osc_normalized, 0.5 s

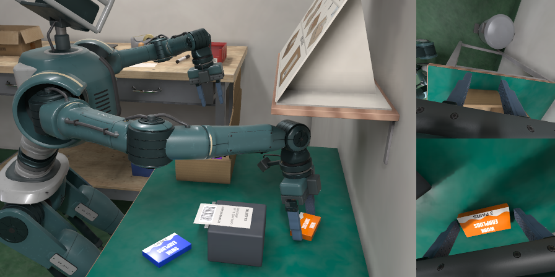R 616 -369 17, 18 -9 -98, 51 86 1, 99. L 443 188 126, 21 -4 -98, 96 -20 22, 50. Base. Camera 360 -1165 568, 5 92 -39, 100 -5 -1

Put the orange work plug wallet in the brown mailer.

[0.001, -0.001, -0.007, 0.001, 0.003, -0.001, -0.66, 0.000, 0.000, 0.000, 0.000, 0.000, 0.000, 0.09, 0.000, 0.000, 0.000]
